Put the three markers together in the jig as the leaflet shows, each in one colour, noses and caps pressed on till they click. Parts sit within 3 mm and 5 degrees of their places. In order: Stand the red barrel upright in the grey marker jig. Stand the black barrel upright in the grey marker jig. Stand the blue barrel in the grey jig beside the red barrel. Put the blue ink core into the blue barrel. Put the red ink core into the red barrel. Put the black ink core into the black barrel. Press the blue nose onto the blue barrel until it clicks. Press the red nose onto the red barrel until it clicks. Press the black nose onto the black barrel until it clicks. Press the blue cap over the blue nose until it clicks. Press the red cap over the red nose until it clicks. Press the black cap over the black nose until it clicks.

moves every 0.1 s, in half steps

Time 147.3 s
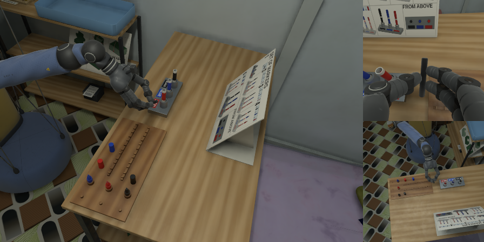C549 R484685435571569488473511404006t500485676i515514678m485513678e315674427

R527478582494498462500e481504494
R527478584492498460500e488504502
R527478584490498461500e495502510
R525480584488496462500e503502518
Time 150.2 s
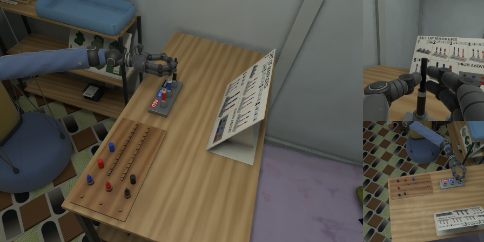C549 R506685491599498490490499401006t500485676i515514678m485514678e325671446

hold
Rt500505498i500496498m500496498
Rt500502499i500499499m500499499
Rt500499500i500501500m500501500
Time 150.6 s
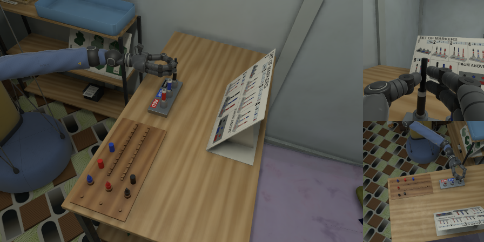C549 R506685491599499490490499401007t500485676i515514678m485514678e325671446

Rt500498500i500502500m500502500
Rt500497500i500503500m500503500
Rt500496500i500504500m500505500
Rt500496500i500505500m500505500
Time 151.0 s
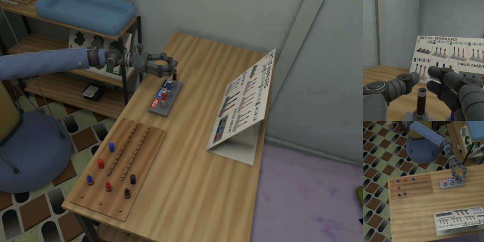C549 R506685491599499490490499401014t500481676i515518678m485518678e325671446

Rt500497500
Rt500498500
hold
hold
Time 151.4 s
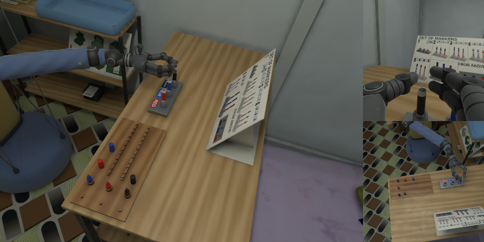C549 R506685491599499490490499401019t500479676i515521678m485521678e325671446

hold
hold
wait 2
R495486498t500494500i500505500m500505499e503500486
R489476489
